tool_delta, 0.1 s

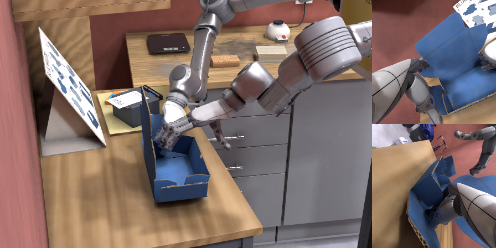R -85 887 1477, -53 83 -17, 17 -9 -98, 0, tips 18 43 122, 20 56 124, 7 49 67, -11 46 60. L 20 767 1296, -19 98 -5, 95 19 26, 104, tips 6 34 119, 25 -138 115, 6 -139 116, -11 -137 114. Base. Camera 911, 0 47 88, 100 1 0

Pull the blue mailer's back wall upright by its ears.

R502500503500501500500t502520491i503480487m500500501r500500500 L503496509500500498500t500497504i500503503m500503504r500505504 B500500500
